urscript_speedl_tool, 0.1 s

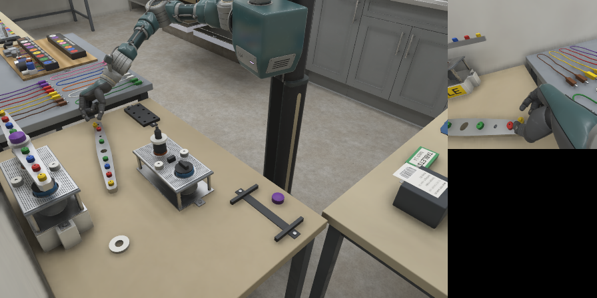R -461 604 988, 12 71 -69, -99 1 -16, 13, tips 15 27 124, 15 66 125, 6 43 74, -10 41 66, -21 40 59. Base. Camera 1458, -1 60 80, 100 1 0

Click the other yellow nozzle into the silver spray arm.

speedl(in_tool([0.000, 0.000, 0.000, 0.00, 0.00, 0.00]), a=5)
rq_move(217)
set_thumb([0.000, 0.000, 0.000])
set_index([0.000, 0.000, 0.000])
set_middle([0.000, 0.000, 0.000])
set_ring([0.000, 0.000, 0.000])
set_little([0.000, 0.000, 0.000])
set_base([0.000, 0.000, 0.00])
